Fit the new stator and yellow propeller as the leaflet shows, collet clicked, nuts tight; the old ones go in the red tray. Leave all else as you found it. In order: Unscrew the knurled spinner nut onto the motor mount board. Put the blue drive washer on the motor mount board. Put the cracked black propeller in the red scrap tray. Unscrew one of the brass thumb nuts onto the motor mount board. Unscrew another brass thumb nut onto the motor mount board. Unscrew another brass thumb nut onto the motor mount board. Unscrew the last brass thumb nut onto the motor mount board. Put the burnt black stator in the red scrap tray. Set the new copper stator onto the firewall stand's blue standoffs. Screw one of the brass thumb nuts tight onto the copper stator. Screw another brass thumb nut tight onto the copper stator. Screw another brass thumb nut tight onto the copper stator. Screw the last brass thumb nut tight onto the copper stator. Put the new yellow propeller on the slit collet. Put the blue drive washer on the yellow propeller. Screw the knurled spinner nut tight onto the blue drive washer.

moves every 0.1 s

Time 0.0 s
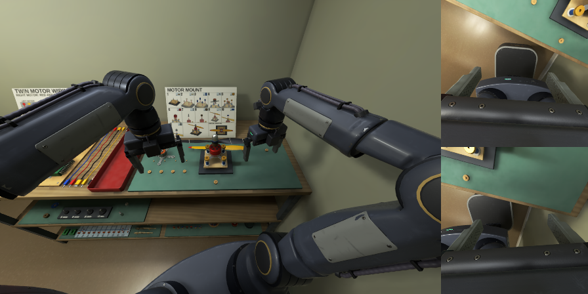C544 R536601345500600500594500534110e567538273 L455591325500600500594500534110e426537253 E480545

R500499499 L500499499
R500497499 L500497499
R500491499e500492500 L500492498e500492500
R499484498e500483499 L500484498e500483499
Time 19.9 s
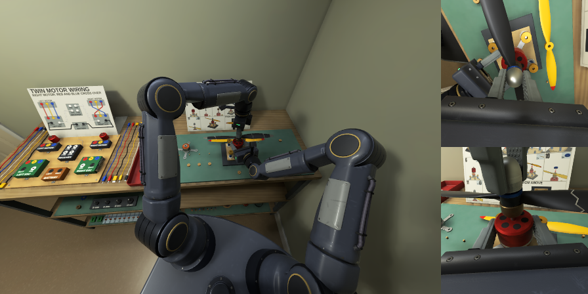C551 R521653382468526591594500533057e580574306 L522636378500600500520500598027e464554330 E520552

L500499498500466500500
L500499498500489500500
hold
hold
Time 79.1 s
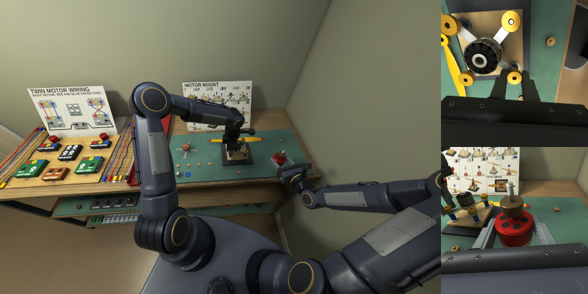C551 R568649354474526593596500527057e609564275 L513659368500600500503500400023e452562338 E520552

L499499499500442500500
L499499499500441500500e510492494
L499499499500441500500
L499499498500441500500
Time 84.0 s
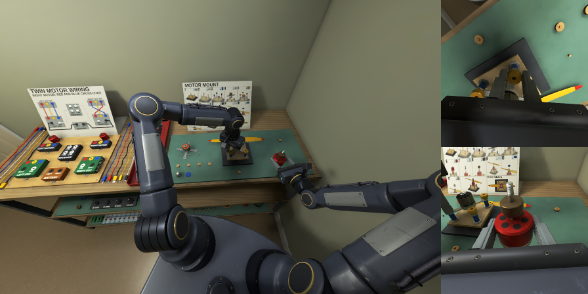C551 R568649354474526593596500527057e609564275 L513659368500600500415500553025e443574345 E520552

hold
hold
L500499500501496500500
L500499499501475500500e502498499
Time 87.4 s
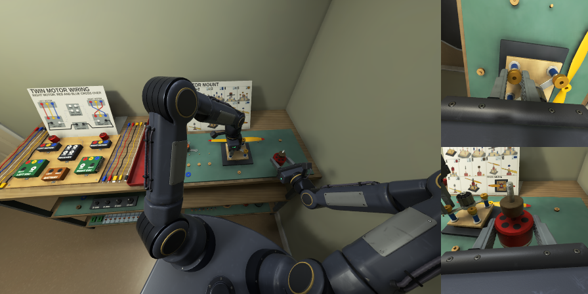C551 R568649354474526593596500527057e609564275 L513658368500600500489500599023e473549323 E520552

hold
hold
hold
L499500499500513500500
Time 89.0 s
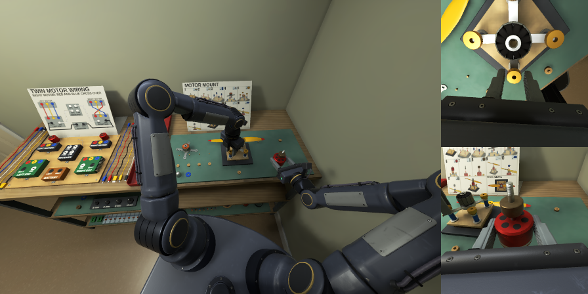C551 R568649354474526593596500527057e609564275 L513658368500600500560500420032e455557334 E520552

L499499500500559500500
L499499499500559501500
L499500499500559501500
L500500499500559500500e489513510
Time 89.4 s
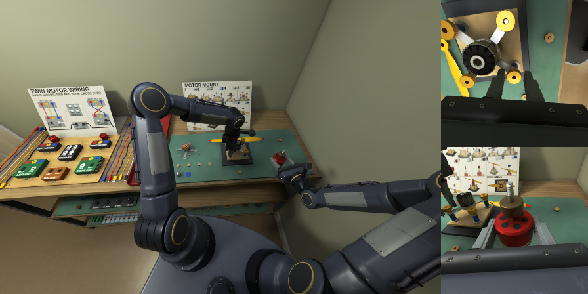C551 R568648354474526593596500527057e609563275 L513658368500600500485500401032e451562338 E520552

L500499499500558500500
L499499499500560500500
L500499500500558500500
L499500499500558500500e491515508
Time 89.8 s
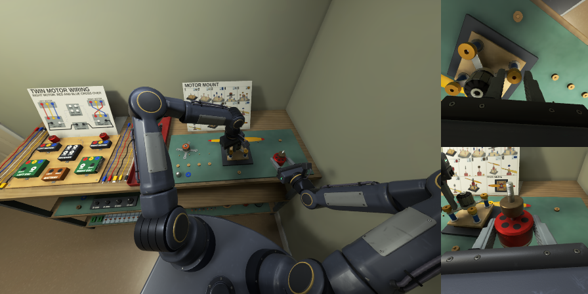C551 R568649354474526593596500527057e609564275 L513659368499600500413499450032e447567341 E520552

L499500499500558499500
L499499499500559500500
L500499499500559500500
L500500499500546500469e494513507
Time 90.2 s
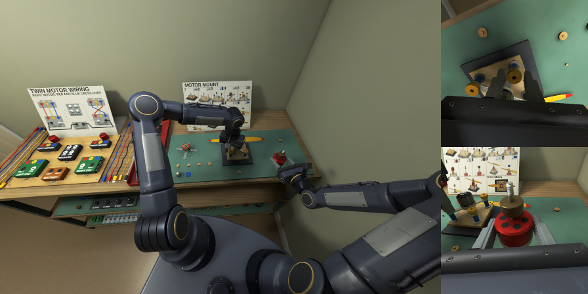C551 R568648354474526593596500527057e609563275 L513658368500600500410500544032e443573344 E520552

L500500499500521500500
hold
hold
hold
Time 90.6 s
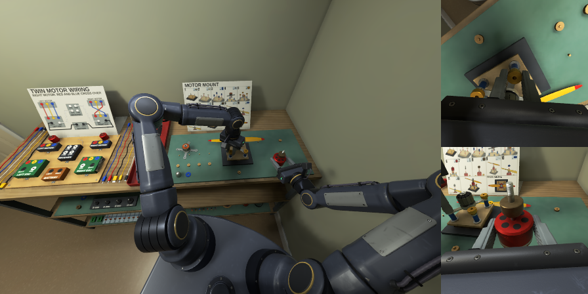C551 R568649354474526593596500527057e609564275 L513659368500600500415500553023e442575345 E520552

hold
L499499499500487500500
L499499499500463500500
L499499499500446500500
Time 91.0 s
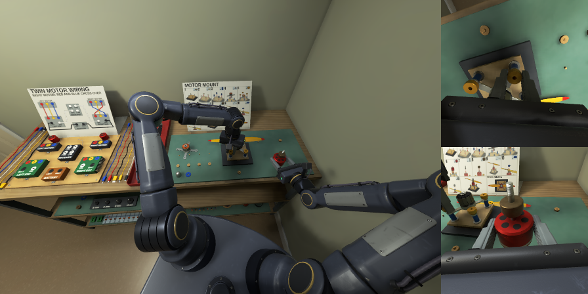C551 R568649354474526593596500527057e609564275 L513659368500600500402500519023e443573344 E520552

L499499499500441500500
L499499499501442500500e507489494
L499499499501441500500
L499499499500441500500
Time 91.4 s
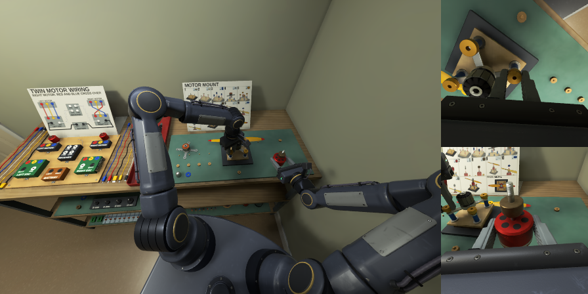C551 R568649354474526593596500527057e609564275 L513658368500600500417500444023e447567341 E520552

L499499499500442500500
L499499499500442500500
L499499499500441500500e509491494
L499499499500441500500
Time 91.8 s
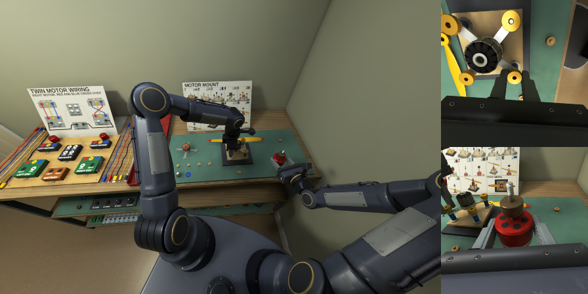C551 R568649354474526593596500527057e609564275 L513658368500600500503500400023e451562338 E520552

L499499499500442500500
L499499499500440500500
L499499499500441500500
L499499499500443500500e510493494
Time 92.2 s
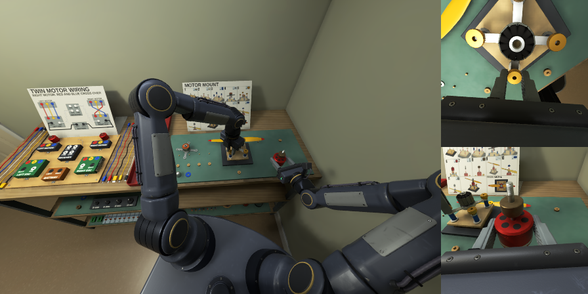C551 R568649354474526593596500527057e609564275 L513658368500600500580500440023e456557334 E520552

L499499499500441500500
L499499499500440500500
L499499499500440500500
L499499499500442500500
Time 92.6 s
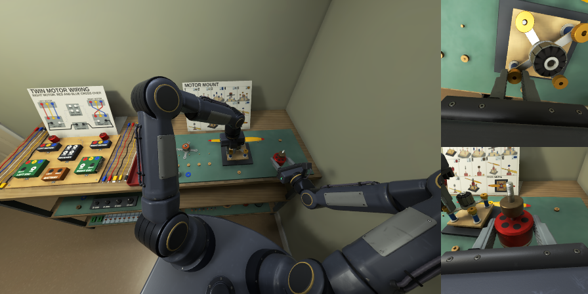C551 R568649354474526593596500527057e609564275 L513658368500600500597500525023e461554330 E520552

L499499499500441500500e512494493
L499499499500441500500
L499499499500441500500
L499499499500442500500
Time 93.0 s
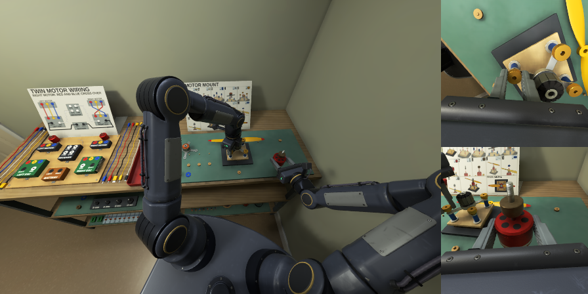C551 R568649354474526593596500527057e609564275 L513658368500600500541500591023e467551327 E520552

L499499499500441500500
L499499499500454500500
L499499499500478500500
hold
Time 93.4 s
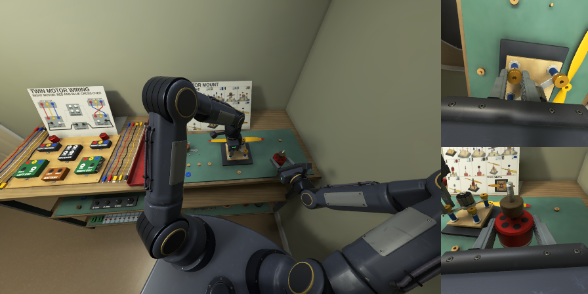C551 R568649354474526593596500527057e609564275 L513658368500600500490500599023e472549323 E520552

hold
L499499499500500500510
L499499499500500500509
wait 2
L500499499500504500500e497502503
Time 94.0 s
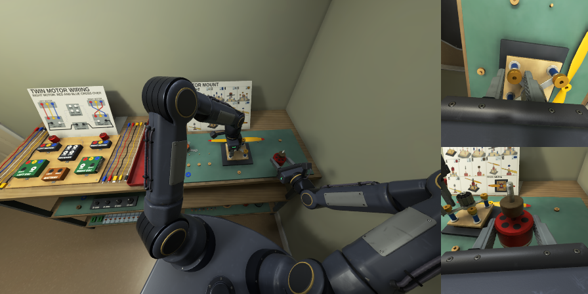C551 R568649354474526593596500527057e609564275 L513658368500600500489500599032e472549323 E520552

L500499499500525500500e491504507
L499499499500547500500
L499499499500556500500
L499500499500558500500
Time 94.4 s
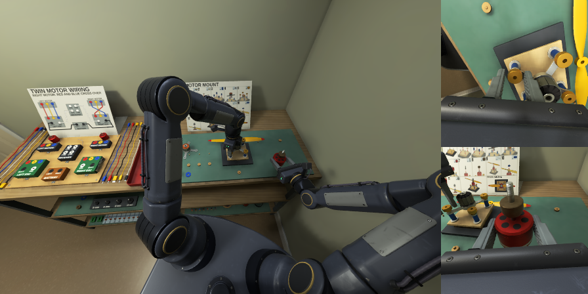C551 R568649354474526593596500527057e609564275 L513658368500600500546500589032e468551326 E520552

L499500500500560500500
L499499499500559500500
L500499499500557500500e485509510
L500500499500559500500
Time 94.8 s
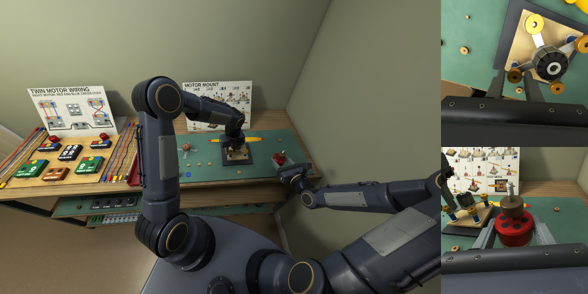C551 R568649354474526593596500527057e609564275 L513658368500600500598500519032e461553330 E520552

L499500499500559500500
L499499499500558500500
L499499499500559500500
L500500499500558500500
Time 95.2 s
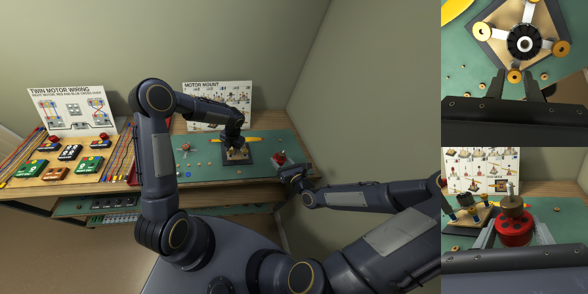C551 R568648354474526593596500527057e609563275 L513658368500600500576500435032e456557334 E520552

L500500499500559500500e488512511
L499499499500558500500
L499499499500558500500
L500500499500559500500
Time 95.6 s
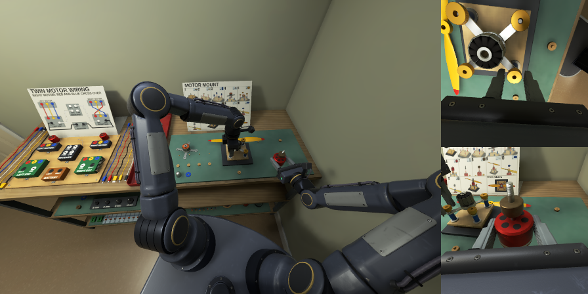C551 R568649354474526593596500527057e609564275 L513658368500600500496500400032e451562337 E520552

L500500499500559500500
L499500499500558500500e490514509
L499499499500558500500
L500499499500559500500
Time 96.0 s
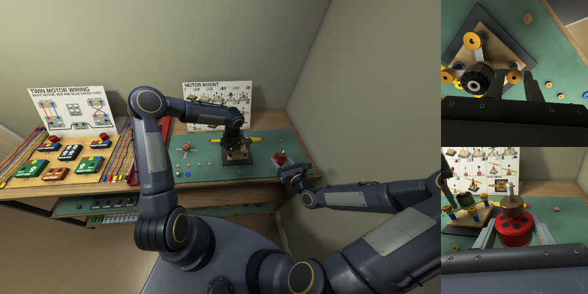C551 R568649354474526593596500527057e609564275 L513658368500600499419500441032e447567341 E520552

L500499499501558500500
L499499499501558500500e491515508
L499500499500558500500
L499500499500554500469
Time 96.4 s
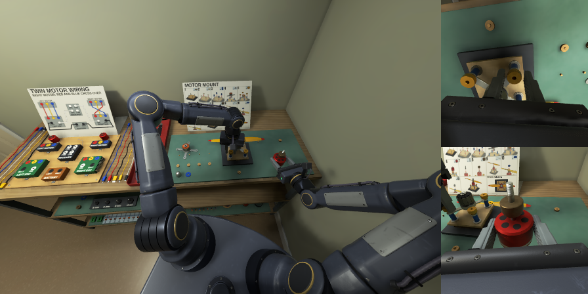C551 R568649354474526593596500527057e609564275 L513658368500600500403500525032e443573344 E520552

L500500499500534500500
L500499499500511500500
L500499499500502500500
hold
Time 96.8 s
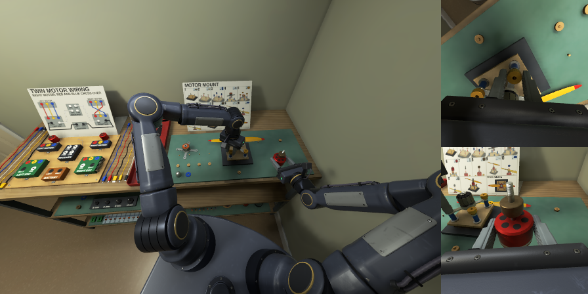C551 R568649354474526593596500527057e609564275 L513658368500600500415500553024e442574345 E520552

hold
L499499499500496500500
L499499499500475500500
L499499499500453500500e505492496
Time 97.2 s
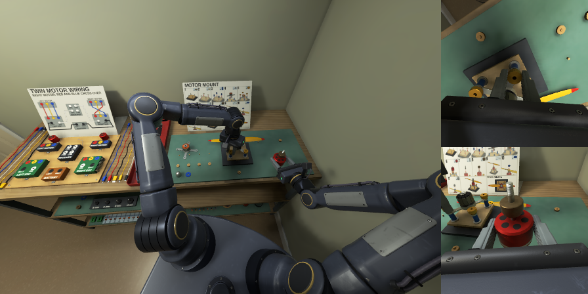C551 R568649354474526593596500527057e609564275 L513658368500600500412500547023e443573344 E520552

L499499499500442500500
L499499499500442500500
L499499499500441500500
L499499499500442500500e508490495
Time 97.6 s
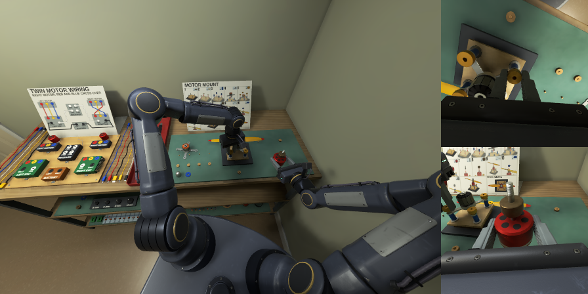C551 R568648354474526593596500527057e609563275 L513658368500600500411500454023e446567341 E520552

L499499499500440500500
L499499499500441500500
L499499499500442500500
L499499499500442500500
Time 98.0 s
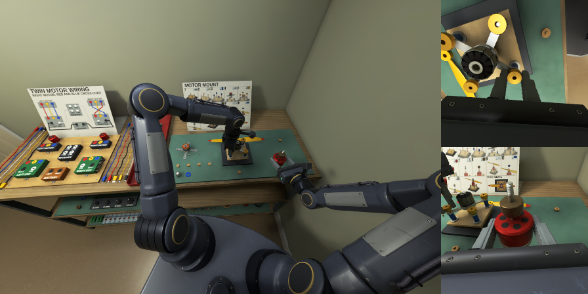C551 R568649354474526593596500527057e609564275 L513658368500600500482500402023e450562338 E520552

L499499499500442500500e509492494
L499499499500441500500
L499499499500442500500
L499499499500442500500
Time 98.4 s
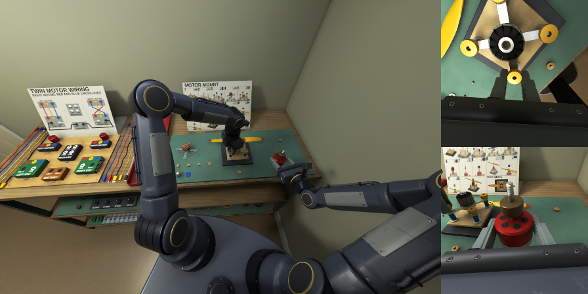C551 R568649354474526593596500527057e609564275 L513658368500600500565500424023e455558335 E520552

L499499498500441500500
L499499498500442500500
L499499498500442500500e511494494
L499499498500441500500
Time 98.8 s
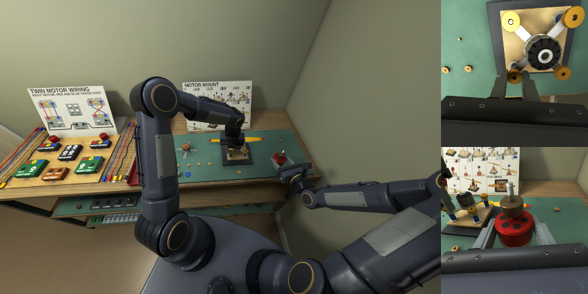C551 R568649354474526593596500527057e609564275 L513658368500600500600500503023e460554331 E520552

L499499498500442500500
L500499499500443500500
L500499499500442500500
L499499499500440500500
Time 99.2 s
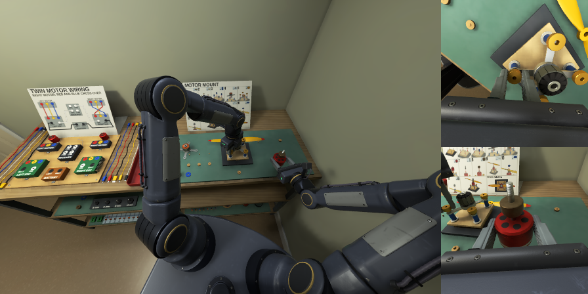C551 R568649354474526593596500527057e609564275 L513658368500600500560500580023e466551327 E520552

L499499499500441500500e513496493
L500499499500446500500
L500498499500466500500
L500497499501488500500
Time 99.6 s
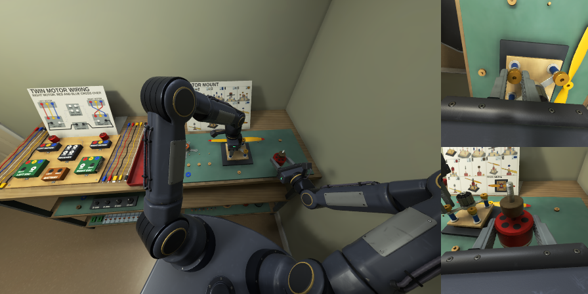C551 R568649354474526593596500527057e609564275 L513658368500600500491500600023e471549324 E520552

L499497499
hold
hold
hold
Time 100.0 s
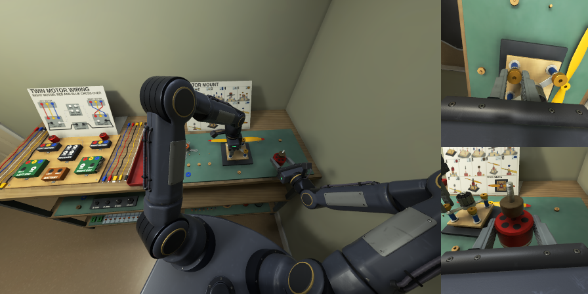C551 R568649354474526593596500527057e609564275 L513657368500600500489500599023e471549323 E520552

L500495499500506500500
L499489499500515500500
L497484499500528500500
L495483498500539500500
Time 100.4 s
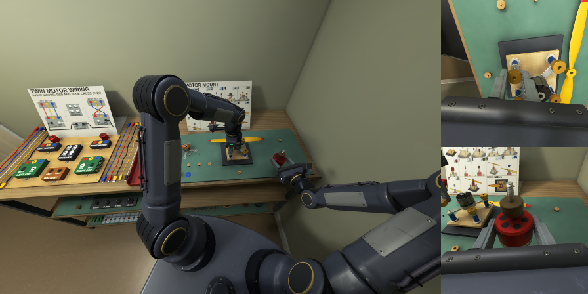C551 R568649354474526593596500527057e609564275 L512653368500600500513500599023e468548322 E520552

L493484498500540500500
L489488497499539500500
L485493495499541500500
L482497494500544500500
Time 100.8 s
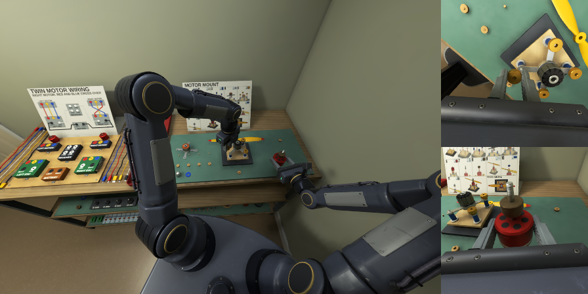C551 R568649354474526593596500527057e609564275 L507648366500600500575500567023e460546321 E520552

L481502494500547500500e478502502
L480506494500551500500e478504504
L481511495500553500500e481505505
L484514495500553500500e484507507
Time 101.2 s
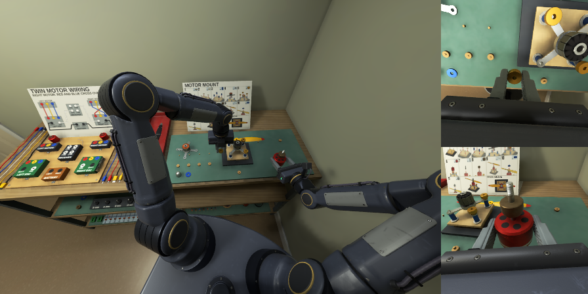C551 R568649354474526593596500527057e609564275 L499652364500600500600500495023e451548322 E520552

L487517495500553500500
L489519496500554500500
L491520497500554500500
L493521497500554501500
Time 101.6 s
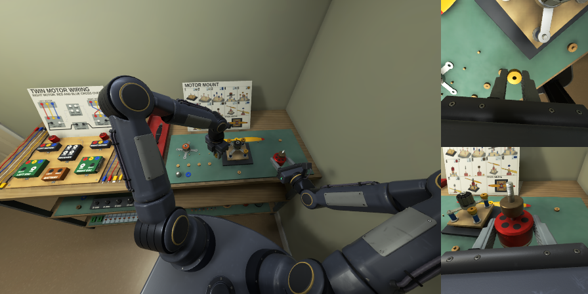C551 R568649354474526593596500527057e609564275 L495661363500600499563500423023e445552327 E520552

L495519498501549500500
L497518498500543500500
L498515498500531500500
L498514499501519500500
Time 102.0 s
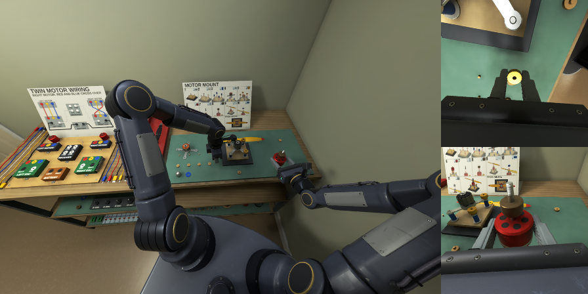C551 R568649354474526593596500527057e609564275 L494669363500600500512500401023e443557332 E520552

L499516499501509500500
L499519499500502500500e501513512
L499516499
L499511499
